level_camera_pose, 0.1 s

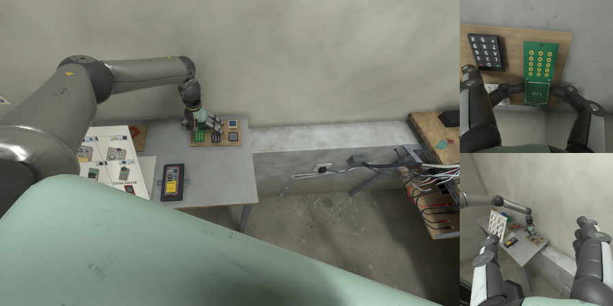R 387 199 166, -71 15 68, 69 -2 72, 126, tips 0 -75 145, 23 74 147, 0 74 147, -23 74 147. L -131 736 544, 3 100 0, -100 3 -2, 36, tips 0 29 129, 23 -96 135, 0 -25 130, -23 -97 134. Base. Head 19 60. Camera 752, 0 87 50, 100 0 0
R597550292429515568569498572126t500500500i500500500m500500500r500500500 L467684386503600500400503498036t500500500i500500500m500500500r500500500 B500500500 E500500

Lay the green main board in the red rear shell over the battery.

L467681386503600500400503498033t500499500i500498499m500501500r500503502
